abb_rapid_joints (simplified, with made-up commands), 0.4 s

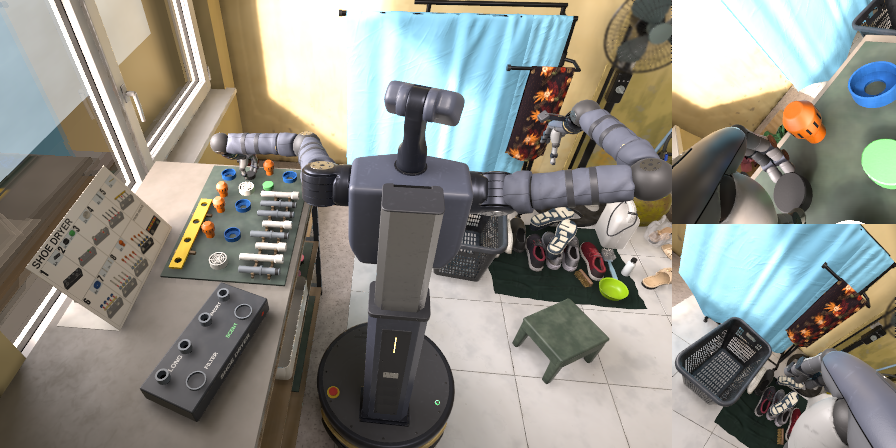R joints 36 117 -32 119 103 -50 16, 411 -460 263, 0 0 -100, 100 0 0, 96, tips 15 -12 123, 21 106 124, 4 106 125, -13 107 122, -28 104 102. L joints 73 13 94 74 -39 -97 -107, 497 576 33, 0 0 -100, -94 33 0, 34, tips 15 -23 124, 24 -72 125, 6 -72 125, -9 -40 59, -21 -40 54. Torso joints 649. Base. Camera -861 76 1113, 71 9 -70, 11 -99 -1
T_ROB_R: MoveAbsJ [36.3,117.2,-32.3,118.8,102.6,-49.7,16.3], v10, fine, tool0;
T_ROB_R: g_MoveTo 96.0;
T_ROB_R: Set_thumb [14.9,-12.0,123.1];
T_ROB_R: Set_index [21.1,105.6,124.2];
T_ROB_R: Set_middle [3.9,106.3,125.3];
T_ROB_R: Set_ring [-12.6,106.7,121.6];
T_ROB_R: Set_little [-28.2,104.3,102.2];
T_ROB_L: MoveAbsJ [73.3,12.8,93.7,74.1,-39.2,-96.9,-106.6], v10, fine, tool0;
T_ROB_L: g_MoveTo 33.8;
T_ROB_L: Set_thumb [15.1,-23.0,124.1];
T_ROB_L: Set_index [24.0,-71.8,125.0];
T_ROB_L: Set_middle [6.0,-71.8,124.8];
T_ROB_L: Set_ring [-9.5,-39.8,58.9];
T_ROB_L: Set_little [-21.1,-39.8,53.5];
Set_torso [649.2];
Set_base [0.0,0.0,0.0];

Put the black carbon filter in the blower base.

T_ROB_L: MoveAbsJ [78.0,9.9,87.5,86.6,-45.0,-100.8,-105.8], v200, fine, tool0;
T_ROB_L: g_MoveTo 19.2;
T_ROB_L: Set_thumb [16.4,-43.2,119.0];
T_ROB_L: Set_index [22.7,-62.1,122.9];
T_ROB_L: Set_middle [6.0,-62.4,121.9];
T_ROB_L: Set_ring [-10.0,-41.1,56.7];
T_ROB_L: Set_little [-21.0,-40.5,52.4];
Set_base [0.2,0.0,0.0];
